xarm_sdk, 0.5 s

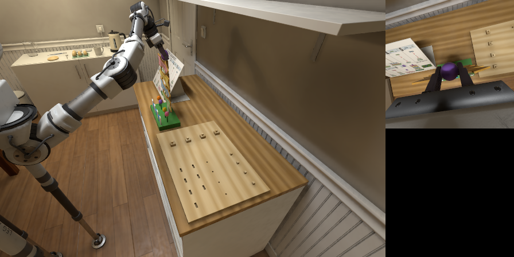R 789 392 1198, 43 0 -90, 0 -100 0, 37. Base. Camera 560 -578 1498, 29 73 -62, 93 -37 1
arm.set_servo_cartesian([789.1, 392.3, 1198.0, -179.8, -25.6, 0.2])
arm.set_gripper_position(283)
base.move(0.0, 0.0, 0.0)

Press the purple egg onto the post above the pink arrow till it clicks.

arm.set_servo_cartesian([790.2, 392.4, 1191.7, -180.3, -24.9, 0.4])
arm.set_gripper_position(209)
